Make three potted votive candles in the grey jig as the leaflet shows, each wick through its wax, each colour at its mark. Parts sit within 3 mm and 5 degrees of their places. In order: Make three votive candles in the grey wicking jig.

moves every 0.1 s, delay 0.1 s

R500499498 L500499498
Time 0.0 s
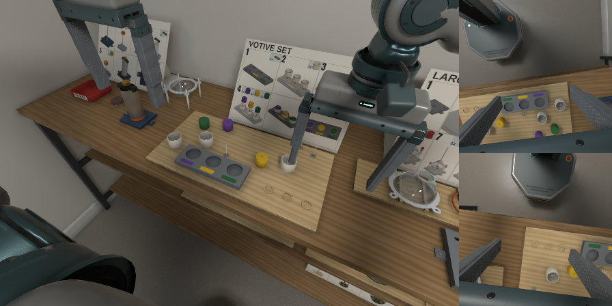C546 R545582312500600500411500547128e622525280 L451557339500600500411500546128e374489302

B501496496
B502486487
B504472474
B506459462
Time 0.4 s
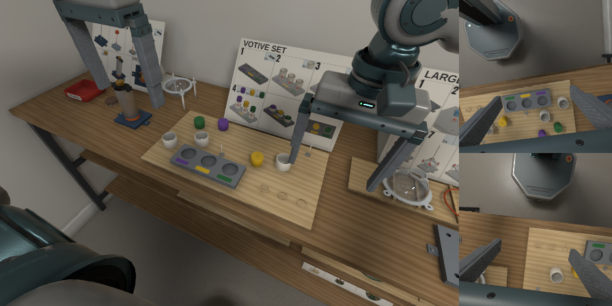C546 R546582312501600499411501546128e622525281 L452558338501600500411501546128e374489300

R508500497 B507449452
B507442446
L500499498 B507439443
R496498498 B507440444
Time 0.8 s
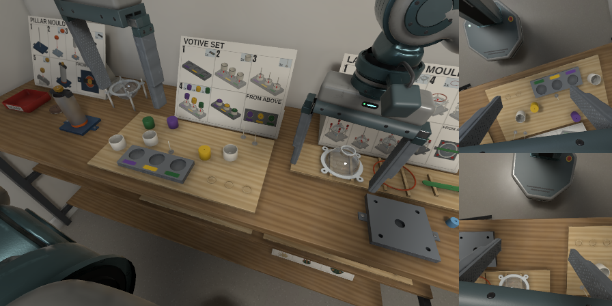C546 R545582312500600500412500547128e617525283 L451557338500600500411500546128e369489300

B506445448
B505453455
B505463465
B504476477
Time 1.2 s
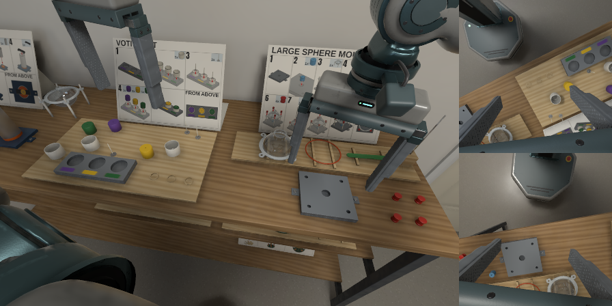C546 R544582312499600500411500546128e621525280 L451557339500600500411500546128e372490302

B502490490
hold
hold
hold
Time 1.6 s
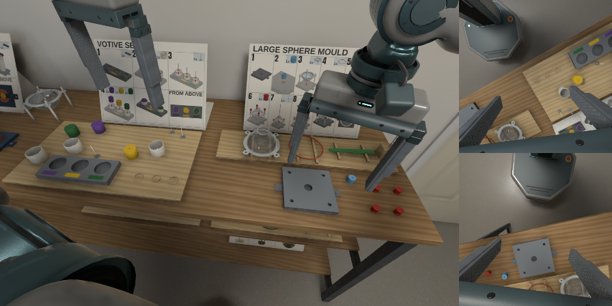C546 R544582312500600500411500546128e622525280 L451557339500600500411500546128e374490302

hold
hold
hold
hold
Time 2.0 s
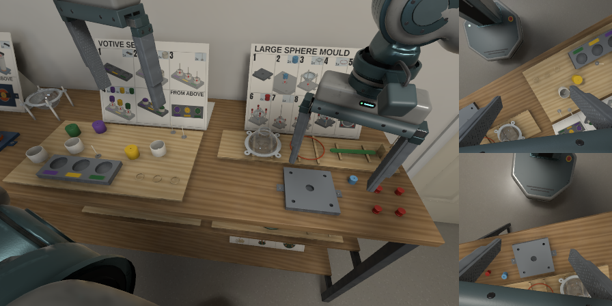C546 R545582312500600500411500547128e622525280 L451557339500600500411500546128e374489302

hold
hold
hold
hold
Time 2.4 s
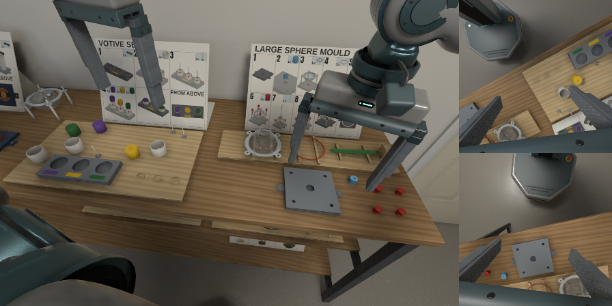C546 R545582312500600500411500546128e622525280 L451557339500600500411500546128e374489302

L499506503500499500460
L496515510500499500460
L493528520500498500460
L491539528500498500465
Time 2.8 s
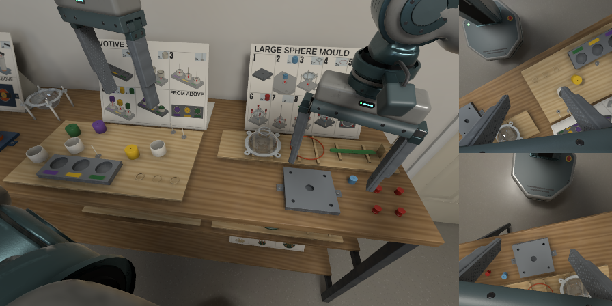C546 R545582312500600500411500546128e622525280 L450564344500600500411500545073e373492305

L490547533
L489550536501499500500
L489551537501498500500
L488552537
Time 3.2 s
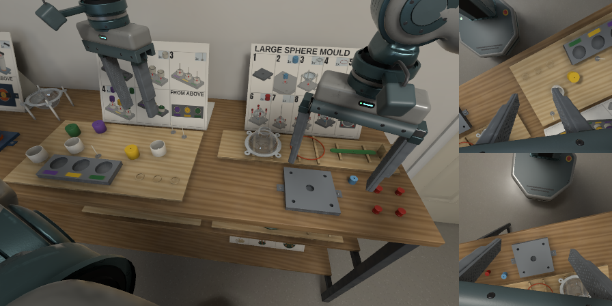C546 R545582312500600500411500547128e622525280 L446580355500600499410501544063e373501313

L488552536501498500500
L488552535e507518523
L490550533502498500500e509516522
L491549530e510516522
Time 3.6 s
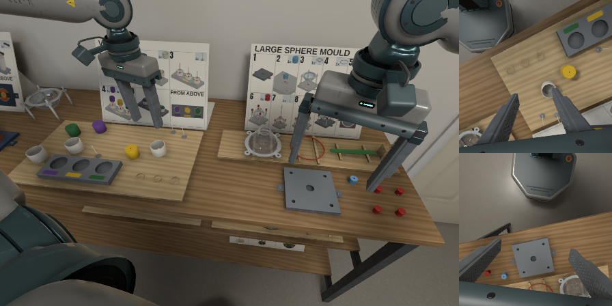C546 R545582312500600500411500546128e622525280 L442599368500600499409501542063e374508321

L492548526502498500500e510518522
L493546522501498500500e510518521
L495539515501498500500
L497529508501498500500
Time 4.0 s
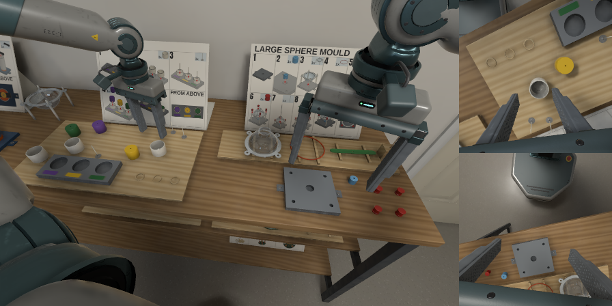C546 R545582312500600500411500547128e622525279 L439615376500600499408500540063e377514328

L499516503
hold
hold
hold
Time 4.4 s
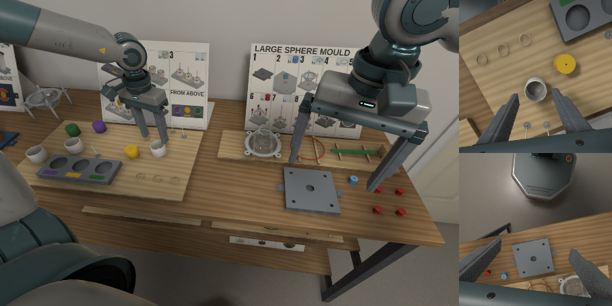C546 R545582312500600500411500546128e622525280 L439620377500600500408500539063e378516330

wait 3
L501498498
hold
hold
L500498498
hold
hold
L500504498
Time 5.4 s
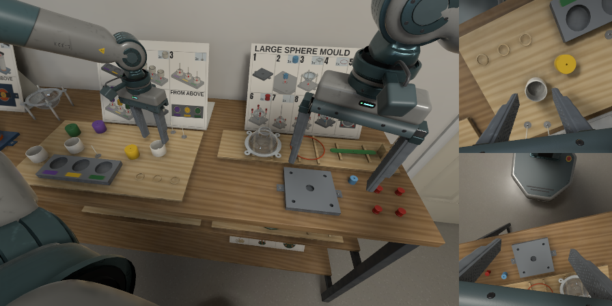C546 R545582312500600500411500546128e622525280 L439619377500600500408500539063e378516330

L500510498
L499518498
L499522499
L499521499
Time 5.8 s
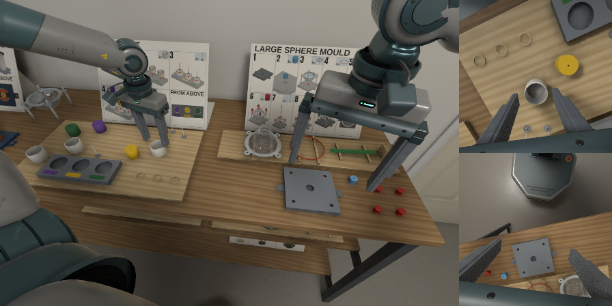C546 R545582312500600500411500546128e622525280 L439625377500600500408500539063e378518331

L500517499
L500509498
hold
L500500498
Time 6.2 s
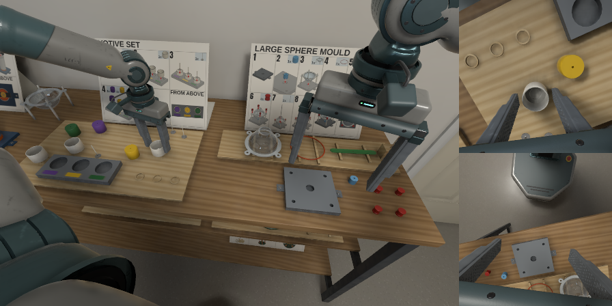C546 R545582312500600500411500546128e622525279 L439630377500600500408500539063e379519333

L500499499500500500480
hold
hold
hold
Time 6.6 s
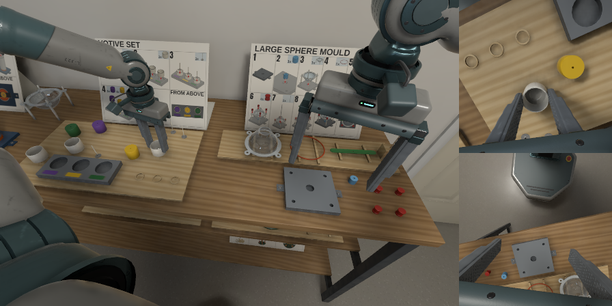C546 R545582312500600500411500546128e622525280 L438630377500600500408500539047e379519333

L501499498501500500494
hold
hold
hold
L500490499
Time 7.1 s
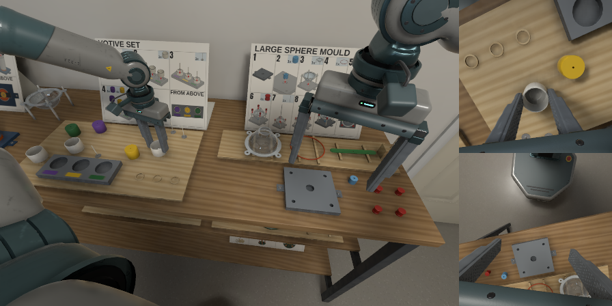C546 R545582312500600500411500547128e622525280 L439630377500600500408500539047e379519333

L498480497
L488468492500498500500
L478462486500496500500
L472469482499496500500e465517470
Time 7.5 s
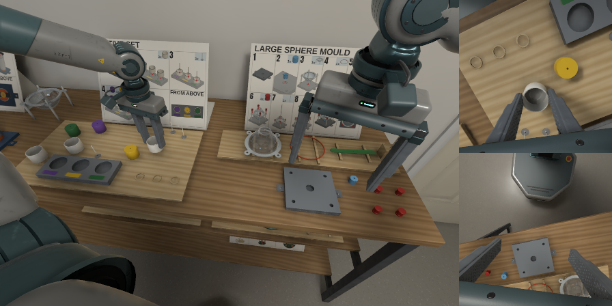C546 R545582312500600500411500547128e622525279 L435621375500600501407500537047e373519326

L472481482499496501500e466526473
L473492483499497501500e472528477
L474495485e478518478
L473496483500498501500e484499476
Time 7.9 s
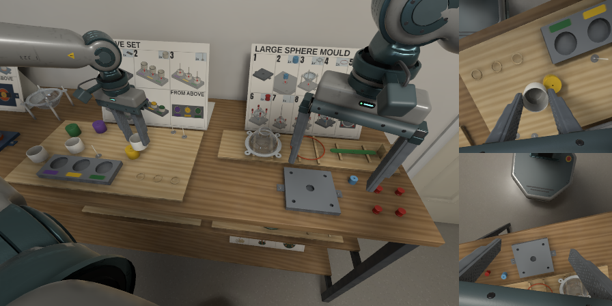C546 R545582312500600500411500546128e623525280 L426616370501600500406501533047e362529316

L470497481500497501500e491477474
L466498479500496501500e494467471
L463499478500496501500e495468470
L459504476500496500500e494471466
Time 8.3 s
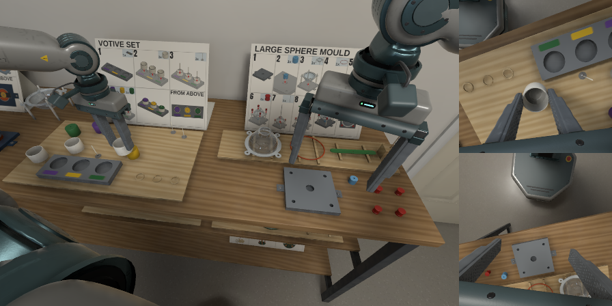C546 R545582312500600500411500547128e622525280 L414616363500600501404500529047e358519306

L459509476499495500500e492482469
L468514481499494500500e493493479
L480514488500495501500
L491510494500497501500
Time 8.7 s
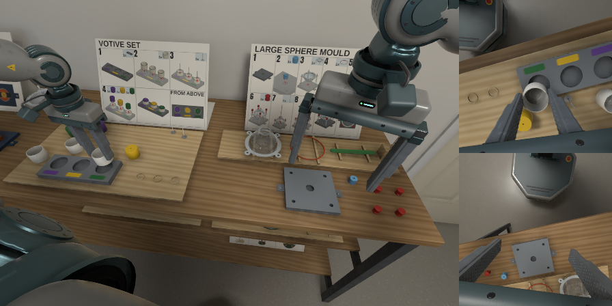C546 R545582312500600500411500546128e623525280 L402621357501600500403501523047e356514297

hold
hold
hold
L500502498
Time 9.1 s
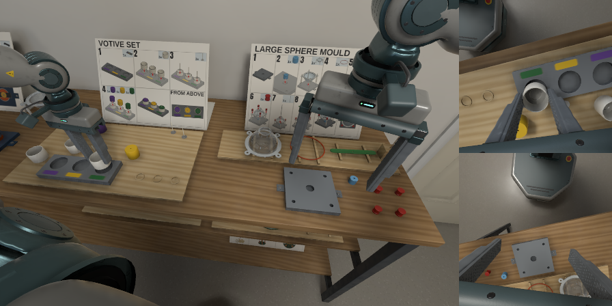C546 R545582312500600500411500547128e623525280 L401622356500600500402500522047e356514297

L499506497
L499511498
L500513498
L500511499
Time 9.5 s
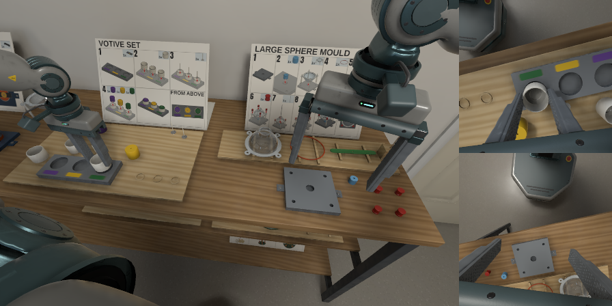C546 R545582312500600500411500546128e623525280 L401626356500600500403500522047e356516298

L500507499
L500503499
L501501498500500500516
L501500498
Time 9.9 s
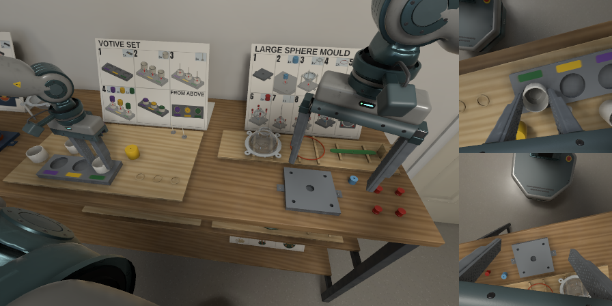C546 R545582312500600500411500546128e623525280 L401628356500600500403500522063e356517299

hold
hold
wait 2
L500492499
L500483499501499500500
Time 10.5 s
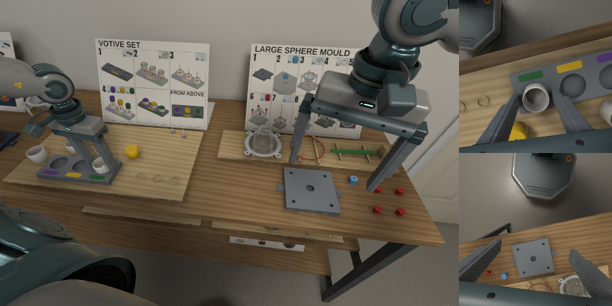C546 R545582312500600500411500547128e623525280 L401628356500600500403500522063e356517298

L497470501501495500500
L492462505500490500500
L479466514500487500500
L467477523500486500500
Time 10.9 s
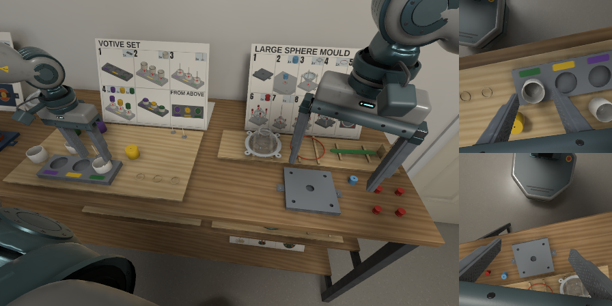C546 R545582312500600500411500546128e622525280 L396616360500600500401500511063e356511294

L457489530500486500500
L454495533500486500500
L453499533500486501500
L454501532500486501500
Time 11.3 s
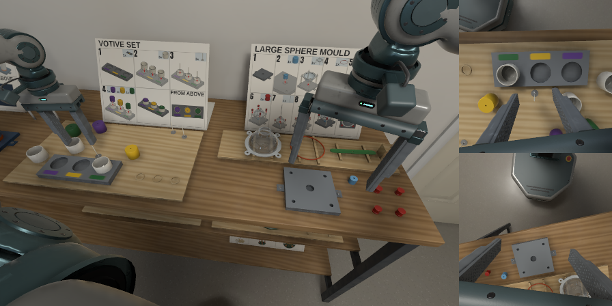C546 R545582312500600500411500546128e623525280 L381614371501600500400501493063e356514295

L457505530500486501500
L463509526501486501500
L473513519501486501500
L484514511501487501500
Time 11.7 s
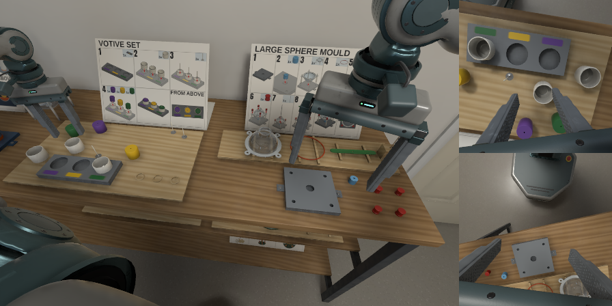C546 R545582312500600500411500547128e623525279 L368618380501600500403501476063e355521300

L493510504501491501500
hold
hold
hold
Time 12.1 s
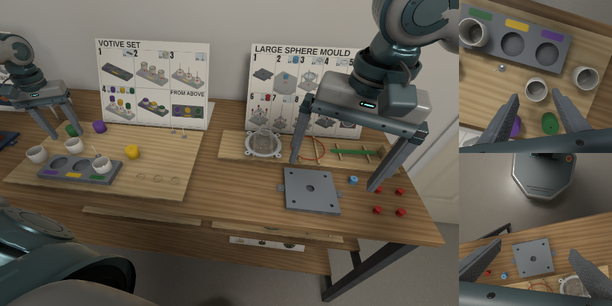C546 R545582312500600500411500546128e623525280 L367620381500600500404500470063e355522301

hold
L500505498
L499511498
L499518497
L499522498
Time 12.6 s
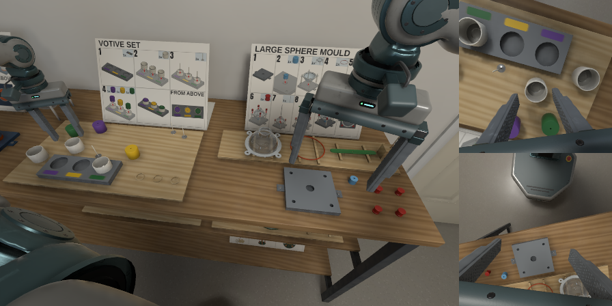C546 R545582312500600500411500546128e623525280 L367624381500600500404500471063e355524302

L500520498
L500516498
L500509498
hold
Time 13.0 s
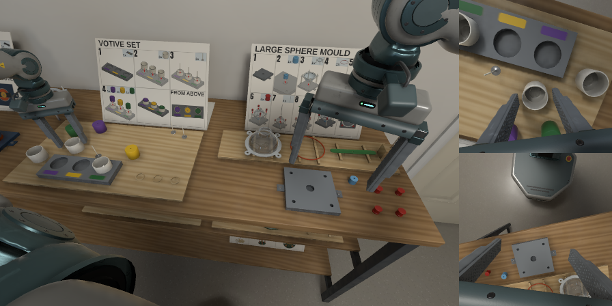C546 R545582312500600500411500546128e623525279 L367630380500600500404500471063e355527303

hold
L500498499500500500480
hold
hold
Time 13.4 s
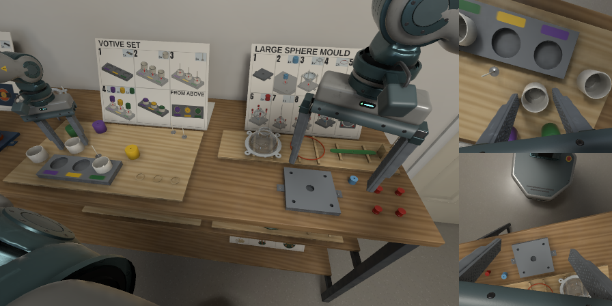C546 R545582312500600500411500546128e623525280 L366630380500600500404500471049e355527304

hold
hold
L501499499500500500495
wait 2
L501492498
L500485498
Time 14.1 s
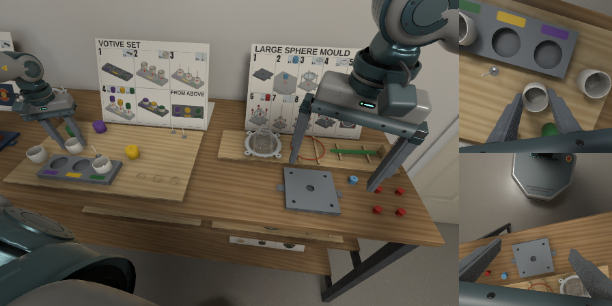C546 R545582312500600500411500547128e623525280 L367630381500600500404500470047e355527304

L500472494
L499465487
L497466473
L496475460
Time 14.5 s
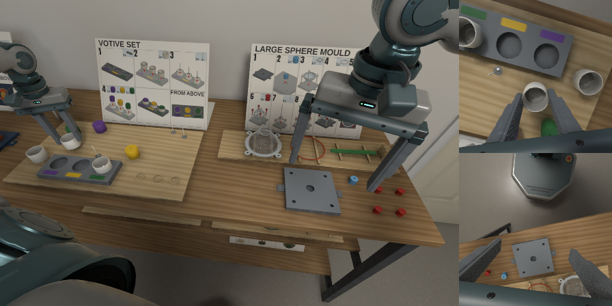C546 R545582312500600500411500546128e623525279 L366621378500600500404500471047e355519298

L495490454
L495503457
L496512470
L498515483
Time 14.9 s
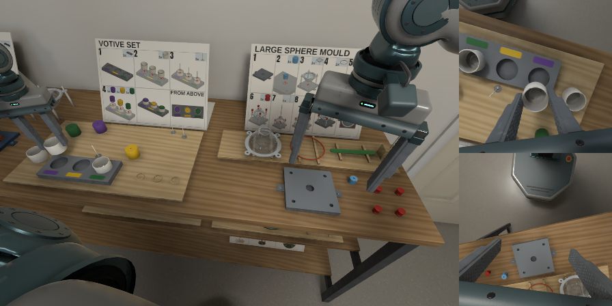C546 R545582312500600500411500547128e623525280 L364619364500600501404500471047e355510289

L500511493
hold
hold
L500498498
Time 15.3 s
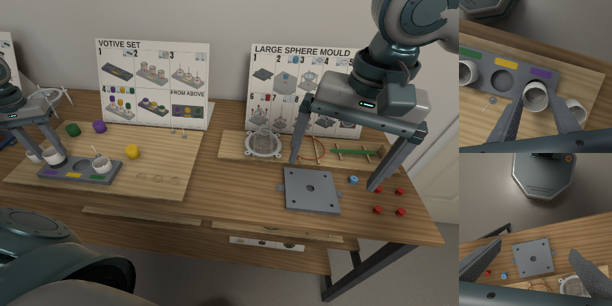C546 R545582312500600500411500546128e623525280 L364623361500600500404500471047e355511288

hold
L500499498
L500502498
L500506498
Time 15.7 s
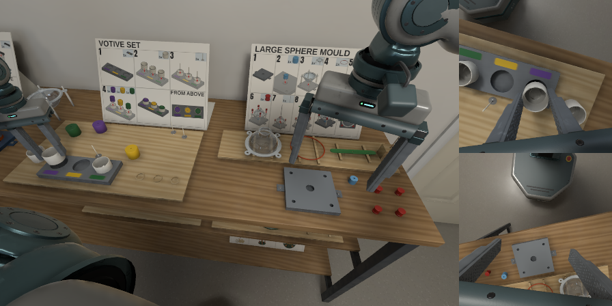C546 R545582312500600500411500547128e623525280 L364623361500600500404500471047e355511288

L500510498
L500512498
L500511499
L500508499
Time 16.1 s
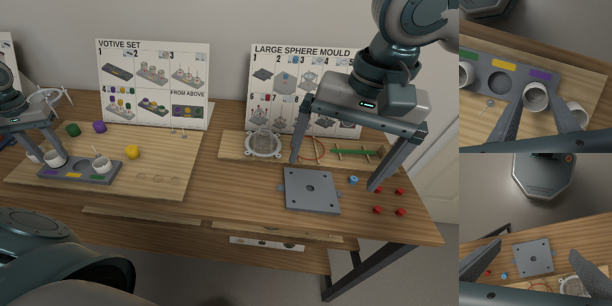C546 R545582312500600500411500546128e623525280 L364626361500600500404500471047e354513290

L500504499
L500501499500500500516
hold
hold
